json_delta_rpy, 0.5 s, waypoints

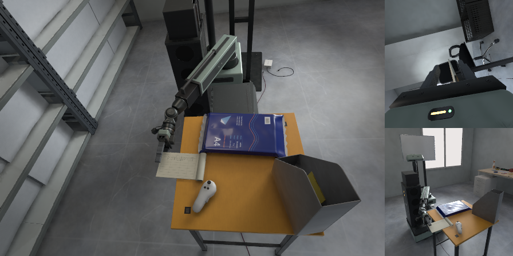R -254 -798 9, -9 -99 -11, 1 11 -99, 55. Camera 70 -1276 900, -17 59 -79, 99 8 -15

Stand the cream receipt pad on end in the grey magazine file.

{"arm": {"position": {"x": 15.0, "y": -0.5, "z": 0.0}, "rotation": {"roll": 0.5, "pitch": 0.1, "yaw": 3.5}, "grip": 0.14}}
